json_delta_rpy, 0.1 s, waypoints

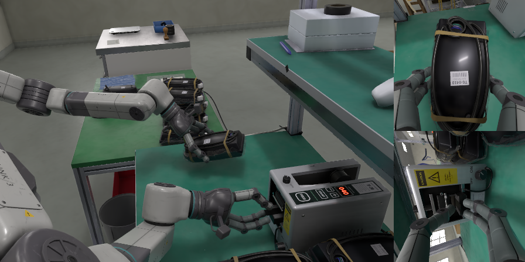R 524 -526 834, 78 -54 -31, -25 18 -95, 14, tips 0 -16 146, 12 15 146, -12 15 146. L 652 -227 822, 38 -56 -73, -83 -56 0, 92, tips 0 56 146, 12 -54 147, -12 -52 147. Camera 39 -840 1356, 60 64 -48, 71 -70 -5

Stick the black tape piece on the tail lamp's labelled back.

{"right": {"position": {"x": 0.3, "y": -0.2, "z": 0.3}, "rotation": {"roll": 0.2, "pitch": 0.2, "yaw": 0.6}, "thumb": {"thumb_x": 0.0, "thumb_y": 0.1, "thumb_z": 0.0}, "index": {"index_x": 0.0, "index_y": 0.2, "index_z": 0.6}, "middle": {"middle_x": 0.0, "middle_y": 0.3, "middle_z": 0.1}}, "left": {"position": {"x": 0.2, "y": 0.4, "z": 2.6}, "rotation": {"roll": -0.6, "pitch": -0.4, "yaw": 0.1}, "grip": 0.62, "thumb": {"thumb_x": 0.0, "thumb_y": -29.4, "thumb_z": -1.9}, "index": {"index_x": 0.0, "index_y": 23.7, "index_z": -0.8}, "middle": {"middle_x": 0.0, "middle_y": 21.5, "middle_z": -0.5}}}
